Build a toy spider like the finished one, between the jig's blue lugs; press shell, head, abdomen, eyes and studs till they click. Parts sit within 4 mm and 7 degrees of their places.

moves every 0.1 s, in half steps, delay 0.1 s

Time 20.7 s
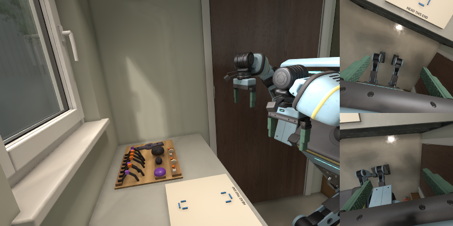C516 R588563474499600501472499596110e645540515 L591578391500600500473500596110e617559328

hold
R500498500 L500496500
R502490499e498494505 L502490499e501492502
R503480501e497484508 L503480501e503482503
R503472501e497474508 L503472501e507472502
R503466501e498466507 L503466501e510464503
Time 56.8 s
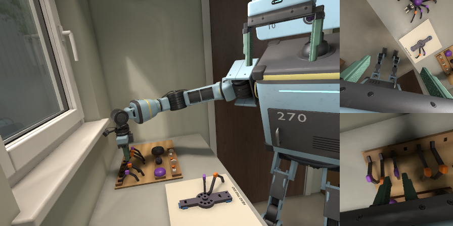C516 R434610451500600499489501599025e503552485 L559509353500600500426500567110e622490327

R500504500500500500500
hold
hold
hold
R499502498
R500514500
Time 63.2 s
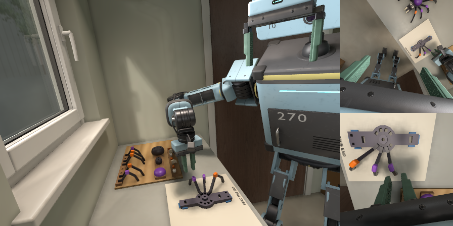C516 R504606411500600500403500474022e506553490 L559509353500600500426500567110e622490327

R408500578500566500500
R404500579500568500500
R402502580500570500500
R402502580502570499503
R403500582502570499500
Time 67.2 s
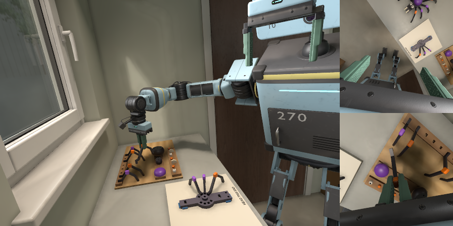C516 R462595441499600501410499544011e510543501 L559509353500600500426500567110e622490327

R584500410497408499500e486510475
R582500413499410498500e483516466
R584502412499410498500
R584502412499410498500
R581516416500412500500
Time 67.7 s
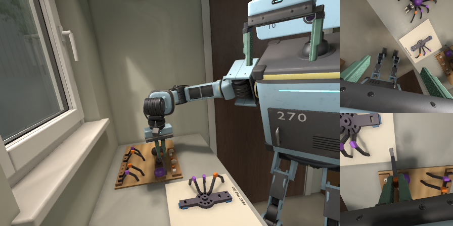C516 R485595417500600500409500459011e505548491 L559509353500600500426500567110e622490327

R577532417500416500500
R564554433499430498500
R549568449497448499500
R528556472498470501500
R511532489500488500500
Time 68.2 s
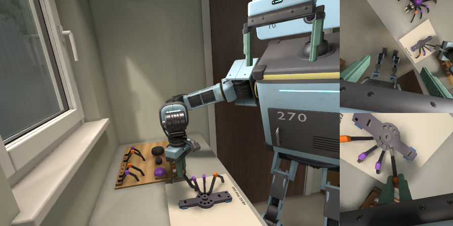C516 R500609401500600500447500416011e503558477 L559509353500600500426500567110e622490327

R504514499500496500500
hold
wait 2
R500502500
R500506500
R500510500501502502500
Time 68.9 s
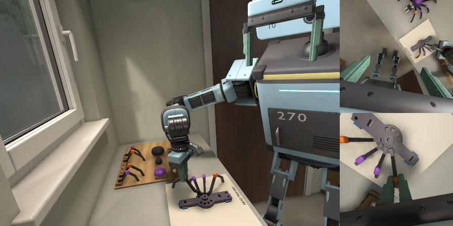C516 R501611400500600500448500415011e503559477 L559509353500600500426500567110e622490327

R501510502
R501510502
R500510500
R500512500
R500510500
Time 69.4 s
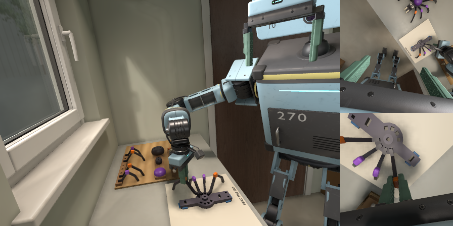C516 R501614401499600500447500415011e503560477 L559509353500600500426500567110e622490327

R498508501
Re498494501
R500502500
hold
hold
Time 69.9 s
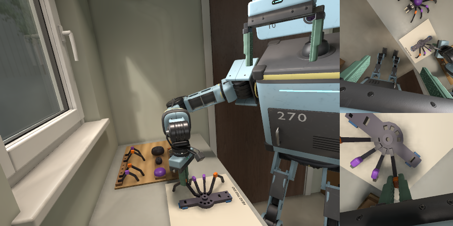C516 R501615401499600500447500415011e503560477 L559509353500600500426500567110e622490327

R500502500500500500511
R500500500
hold
hold
R500492500
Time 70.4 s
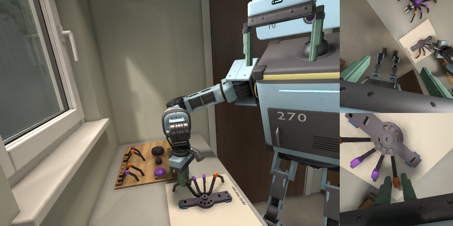C516 R501615401499600500447500415022e503560477 L559509353500600500426500567110e622490327

R500478500
R498466501
R498458501
R490464506500512500500
R476482516500528500500
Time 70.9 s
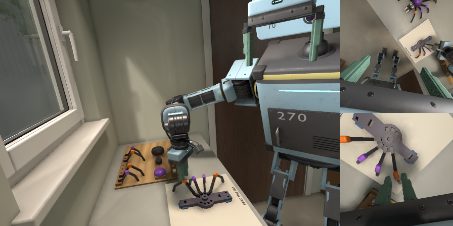C516 R500606401499600500444499417022e502557478 L559509353500600500426500567110e622490327

R456496530500550500500
R437502541500570500500
R425502550499584498500
R421502551499590498500
R418500555500592500500
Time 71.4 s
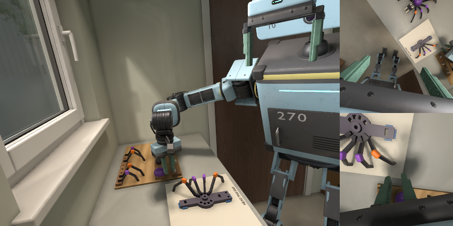C516 R482606413500600500404500470022e504554486 L559509353500600500426500567110e622490327

R420500554501590502500e504482522
R419500552502590499503
R419500552500592500500
R419500552501592502500
R420502554501592502500
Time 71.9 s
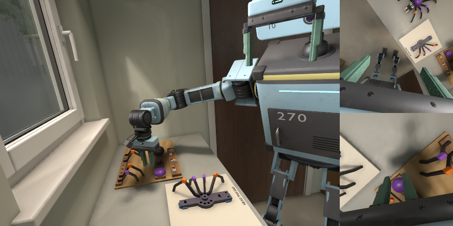C516 R460606428500600500416500555025e505551490 L559509353500600500426500567110e622490327

R419500552501590502500
R421500551501588502500
R430500546500580500500
R443500537500564500500
R462506525501542502500
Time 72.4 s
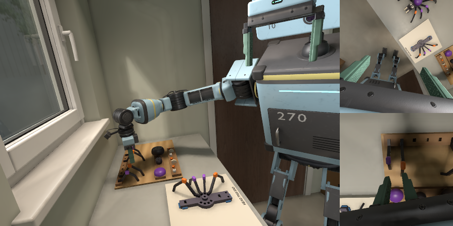C516 R440606441501600499480501598025e503552484 L559509353500600500426500567110e622490327

R481514512501520502500
R494516502501506502500e499498496
hold
hold
hold
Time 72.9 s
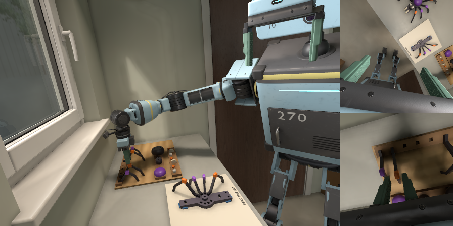C516 R438609442500600500489500599025e503552483 L559509353500600500426500567110e622490327

R501500502
R501508502
R500520500
R500532500
R500538500
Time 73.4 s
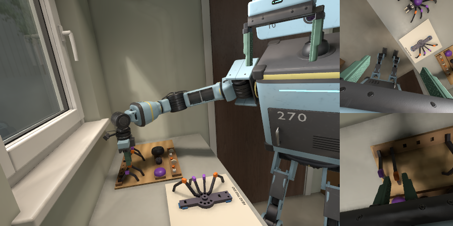C516 R438613442500600500489500599025e503554483 L559509353500600500426500567110e622490327

R500532500
R500518500
R500504500500500500483
hold
hold
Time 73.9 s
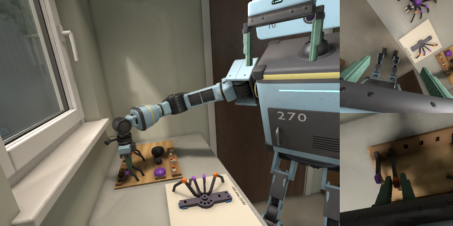C516 R438617443500600500489500599012e503555482 L559509353500600500426500567110e622490327

hold
R500494500
R500480500500500500495
R504452499500502500500
R509420495
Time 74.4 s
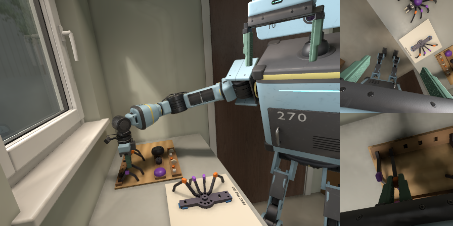C516 R438612442500600500489500599011e503554483 L559509353500600500426500567110e622490327

R527408481500506500500
R554414462500512500500
R581438448501516497500
R600470436501520497500e505488519
R608492429499522498500
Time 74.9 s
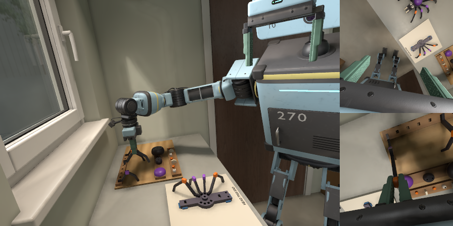C516 R455593431499600501501499600011e504548489 L559509353500600500426500567110e622490327

R611500426499524498500
R611502428499524498500
R611502428499522498500
R613502425499522496500
R611502426499522498500
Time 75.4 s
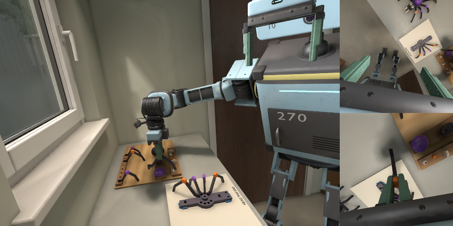C516 R485593411500600500523500597011e503552485 L559509353500600500426500567110e622490327

R610500428499524498500e488524440
R611500428499524498500e489524431
R611500426499522498500e488516419
R611500426500522500500e489502410
R605508432500522500500e494500410
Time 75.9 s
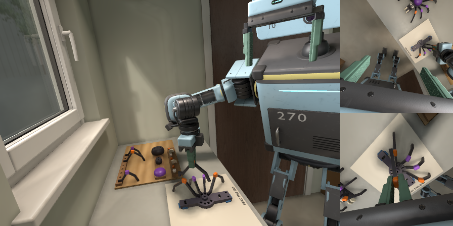C516 R516593391499600500543500590011e500557464 L559509353500600500426500567110e622490327

R598524437499522498500e503516413
R581550448499518498500e512534429
R553572465500510500500
R528572483500506500500
R509548496
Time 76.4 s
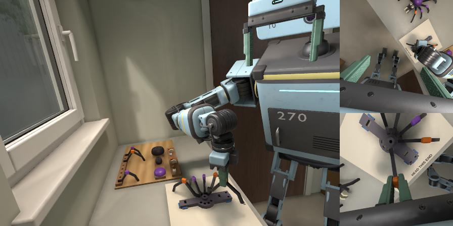C516 R534607379500600501555500583011e503565448 L559509353500600500426500567110e622490327

R502524499
hold
R500502500
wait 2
R498502501
R498508501
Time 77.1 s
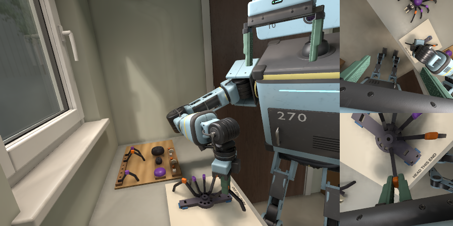C516 R534610379500600500555500583011e504566448 L559509353500600500426500567110e622490327

R500510500
R500510500
R500510500
R500510500
R500510500
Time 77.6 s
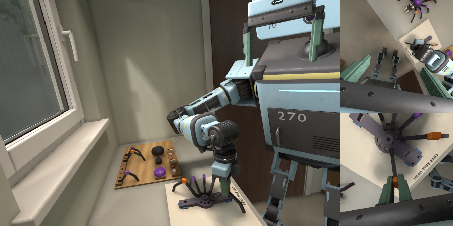C516 R534613379500600500555500583011e504568449 L559509353500600500426500567110e622490327

R500510500
R500508500
R500506500
hold
hold
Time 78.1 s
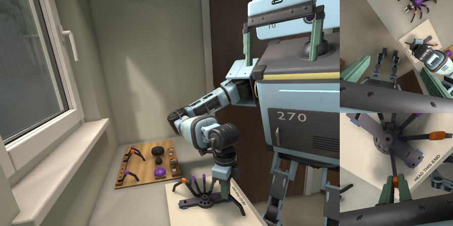C516 R534615379500600500555500583011e504568449 L559509353500600500426500567110e622490327

R500500500500500500511
hold
hold
hold
hold
R500490500
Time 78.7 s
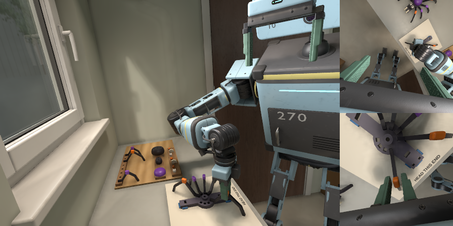C516 R534615379500600500555500583022e504568449 L559509353500600500426500567110e622490327

R500476500
R498464501
R498458501
R486468508500496500500
R468488517500492500500
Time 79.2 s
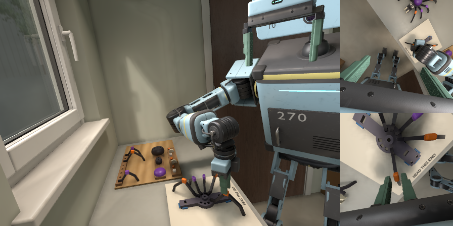C516 R534607379500600500555500584022e503565449 L559509353500600500426500567110e622490327

R439500532500488500500e488476554
R413502548500484500500
R398500558500480500500
R391502561500478500500
R388500560500476500500
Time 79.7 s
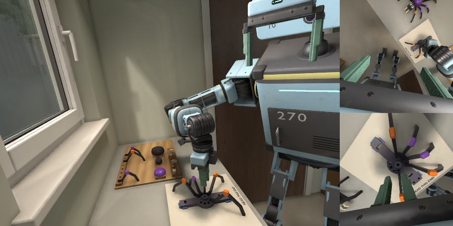C516 R512607391500600500542500591022e501558469 L559509353500600500426500567110e622490327

R389500562500476500500
R389500562500478500500
R389502562500478500500e506474543
R388502560501476502500
R389500562501476502503
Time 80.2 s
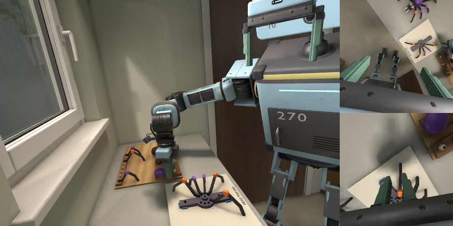C516 R481607408500600500521500598022e503551483 L559509353500600500426500567110e622490327

R389500562500476500500
R389500562500476500500
R390500559501478502500
R392500558501478502500
R406506551501480502500
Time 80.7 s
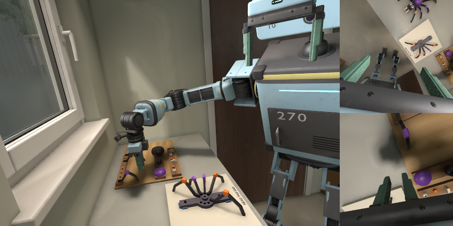C516 R451607426501600500500500600025e502550481 L559509353500600500426500567110e622490327

R425514539501484502500e492498467
R453520522501490502500
R479524508501494502500
R494520502
hold
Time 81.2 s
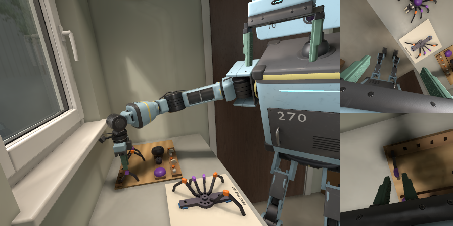C516 R436611433500600500489500599025e501551475 L559509353500600500426500567110e622490327

hold
hold
hold
R499514498
R499528498
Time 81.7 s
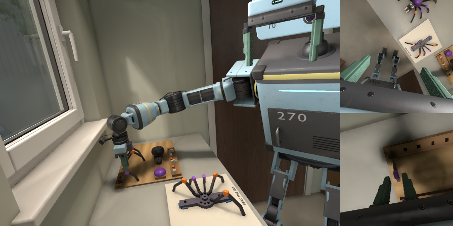C516 R436612433500600500489500599025e501552475 L559509353500600500426500567110e622490327

R500538500
R500538500
R500524500
R500508500500500500483
hold
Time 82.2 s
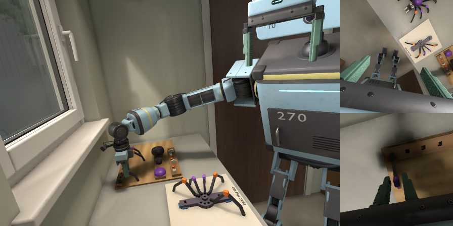C516 R436620433500600500489500599025e501555473 L559509353500600500426500567110e622490327

hold
hold
R500498500
R500486500500500500495
R502468499500502500500
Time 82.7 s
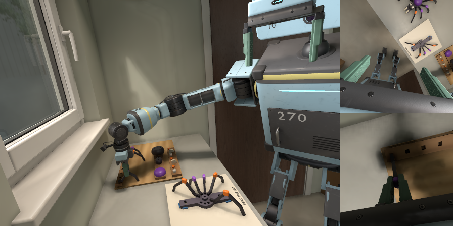C516 R436619433500600500489500599011e501554474 L559509353500600500426500567110e622490327

R507450495500504500500
R515444490500506500500
R538460475500516500500
R565484456499528498500
R589498441499536498500e507500525
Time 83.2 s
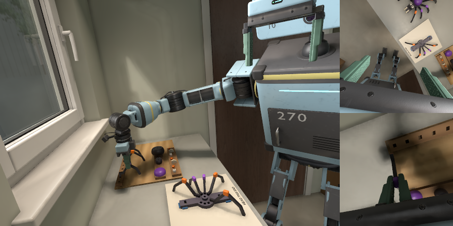C516 R445608427500600500502500600011e502551479 L559509353500600500426500567110e622490327

R602500431499542498500e504498516
R608500429499544498500e501502504
R609500426499546498500
R609502426499546498500
R609502426499546498500
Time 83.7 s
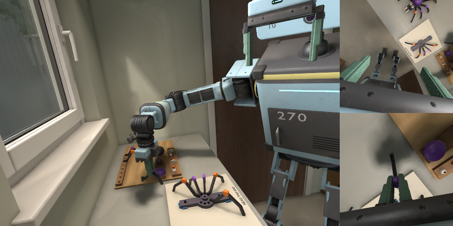C516 R474608408500600500542500591011e502553479 L559509353500600500426500567110e622490327

R607500427500546500500
R607498427502546499500e493518449
R607498427499546498500
R606500430499546498500
R608500429500546500500
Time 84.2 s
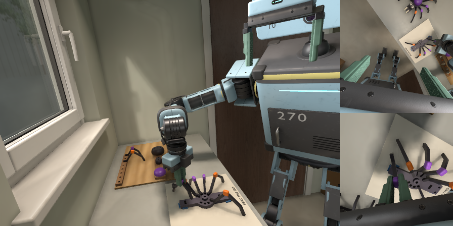C516 R504608388500600500577500564011e501560464 L559509353500600500426500567110e622490327

R598500433500544500500
R573504451500532500500
R547506467500518500500e523554455
R534508476499514498500e547596461
R524516484499512498500e552594469
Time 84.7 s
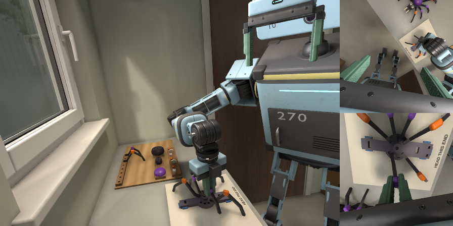C516 R522609375500600500591500542011e507575448 L559509353500600500426500567110e622490327

R514524492500508500500e533552485
R507522497501504502500
R502512499
hold
hold
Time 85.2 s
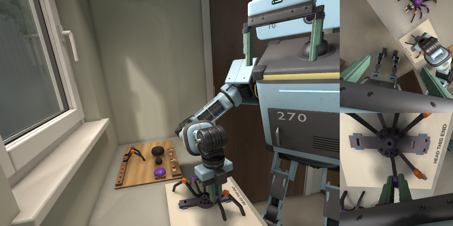C516 R524613374500600500592500538011e512582446 L559509353500600500426500567110e622490327

hold
R500502500
R500506500
R500510500
R500510500
R500510500
R500510500
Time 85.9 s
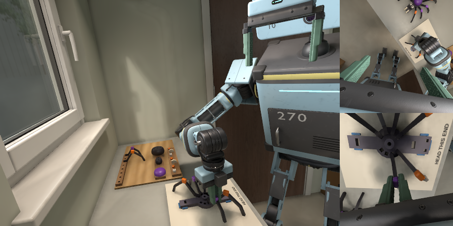C516 R524615374500600500592500538011e512583447 L559509353500600500426500567110e622490327

R500510500
R500510500
R500508500
R500506500
R500504500
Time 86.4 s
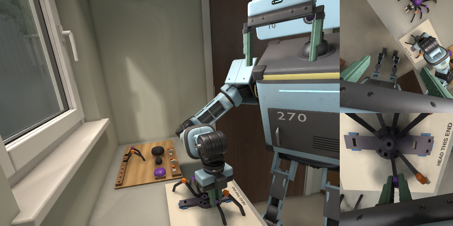C516 R524618374500600500592500538011e513583447 L559509353500600500426500567110e622490327

hold
hold
R500502500500500500511
hold
R500500500
hold
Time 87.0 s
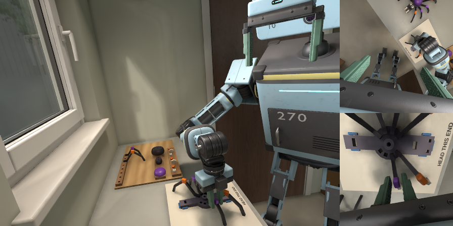C516 R524618374500600500592500538022e513584447 L559509353500600500426500567110e622490327

R500492500
R500478500
R498460501
R498444501e496490484
R490448512503496501500e490484497
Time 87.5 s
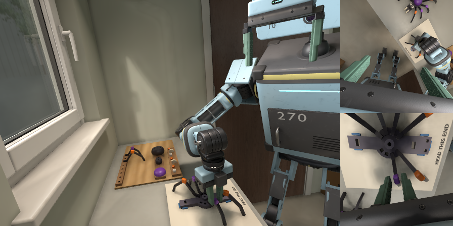C516 R524612374500600500592500538022e512582446 L559509353500600500426500567110e622490327

R477472530503490501500e475466529
R457492555503484501500e463446566
R438500579504476500500e468448591
R429500594505472502500e481456601
R426502599505470502500
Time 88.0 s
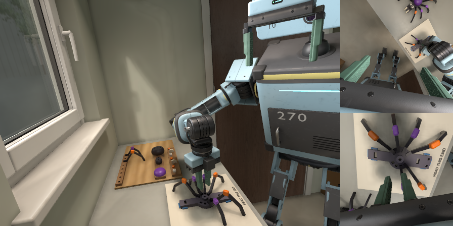C516 R513606388498600503586500552022e505570464 L559509353500600500426500567110e622490327

R423500600505470502500
R421500601504470505500
R421500601504470505500
R423500600504470505500
R423500600504470505500
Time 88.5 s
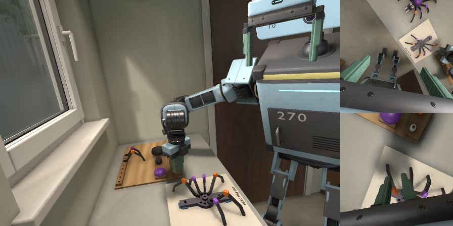C516 R491606416493600506567500574022e507556491 L559509353500600500426500567110e622490327

R423500600504470505500
R422500598504470505503
R422502598504468505500
R422502598502468506500
R423500600503470507500
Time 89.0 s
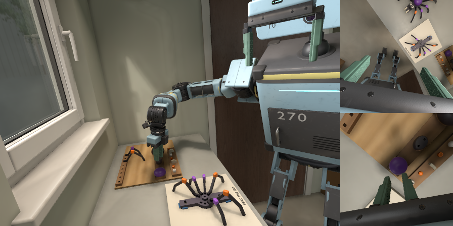C516 R470606444487599506543500590025e514539508 L559509353500600500426500567110e622490327

R423498600503470507500
R422500598502470506500
R422502598502470506500e515484516
R421500596500468506500e511494511
R421498596500468506500
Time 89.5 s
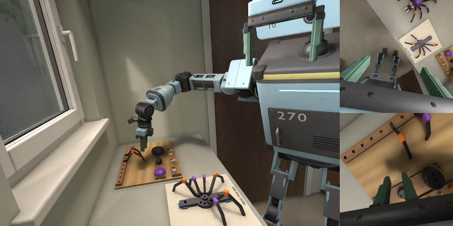C516 R448606471480598503516500599025e519531513 L559509353500600500426500567110e622490327

R424500598503470507500
R434506585500474506500
R447514567500478504500
R465522543501484504500
R482526520
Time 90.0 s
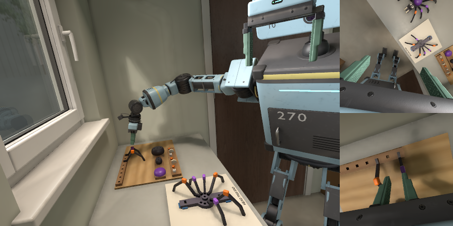C516 R430608494475597497491501600025e516536511 L559509353500600500426500567110e622490327

R496522506
R500510500
hold
hold
hold
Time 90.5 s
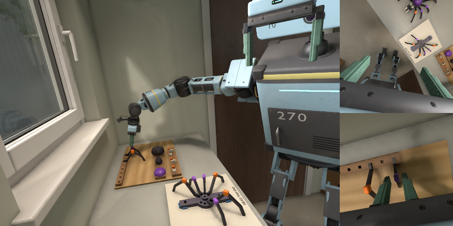C516 R429611496475597497490500599025e516537510 L559509353500600500426500567110e622490327

R499514498
R499528498
R499536498500498500500
R498534501
R500524500
